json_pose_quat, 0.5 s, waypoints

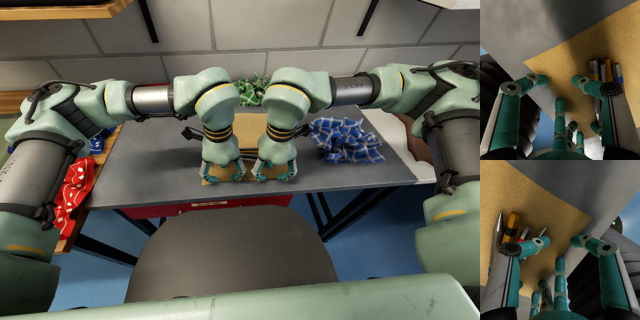R 376 -116 794, 0 0 -100, -100 7 0, 37, tips 0 -27 146, 24 13 146, -23 13 146. L 384 15 795, 0 0 -100, 100 3 0, 44, tips 0 30 147, 26 -15 146, -26 -15 146. Base. Head -5 51. Camera 100 -7 1208, 62 -5 -78, -8 -100 0
{"right": {"position": [0.376, -0.116, 0.794], "rotation": [0.001, 0.683, -0.731, 0.002], "gripper": 0.037, "thumb": [0.000, -0.027, 0.146], "index": [0.024, 0.013, 0.146], "middle": [-0.023, 0.013, 0.146]}, "left": {"position": [0.384, 0.015, 0.795], "rotation": [0.001, 0.697, 0.717, 0.000], "gripper": 0.044, "thumb": [0.000, 0.030, 0.147], "index": [0.026, -0.015, 0.146], "middle": [-0.026, -0.015, 0.146]}, "base": [0.000, 0.000, 0.000], "head": [-0.082, 0.897]}

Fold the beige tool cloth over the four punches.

{"right": {"position": [0.375, -0.116, 0.791], "rotation": [0.002, 0.682, -0.731, 0.002], "gripper": 0.027, "thumb": [0.000, -0.020, 0.145], "index": [0.016, 0.009, 0.144], "middle": [-0.016, 0.009, 0.144]}, "left": {"position": [0.384, 0.016, 0.791], "gripper": 0.029, "thumb": [0.000, 0.022, 0.144], "index": [0.016, -0.009, 0.142], "middle": [-0.015, -0.009, 0.142]}}
